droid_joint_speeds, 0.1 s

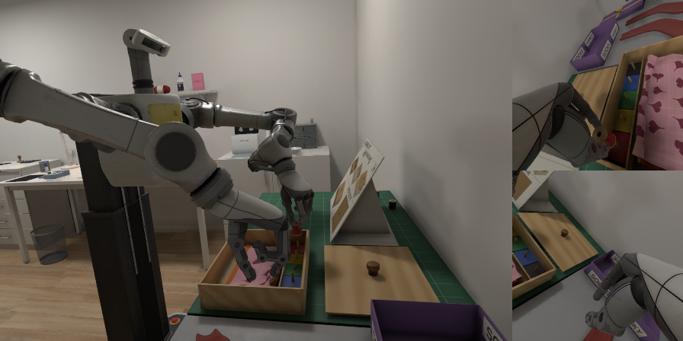R joints 31 109 -52 121 90 -27 9, 517 -517 173, 0 0 -100, 94 34 0, 10, tips 16 32 134, 17 69 135, 7 47 80, -11 43 71. L joints 78 29 -90 114 39 -58 69, 538 -127 96, 0 0 -100, -67 74 0, 11, tips 15 -31 134, 17 -69 135, 7 -49 68, -11 -47 60. Torso joints 693. Base. Camera 615 -955 430, -21 96 -21, 98 20 -8

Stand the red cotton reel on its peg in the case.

[0.00, 0.00, 0.00, 0.00, 0.00, 0.00, 0.00, 0.90, 0.000, 0.000, 0.000, 0.000, 0.000, 0.000, 0.000, 0.000, 0.000, 0.000, 0.000, 0.000, 0.00, 0.00, 0.00, 0.00, 0.00, 0.00, 0.00, 1.00, 0.000, 0.000, 0.000, 0.000, 0.000, 0.000, 0.000, 0.000, 0.000, 0.000, 0.000, 0.000, 0.000, 0.000, 0.000, 0.00]
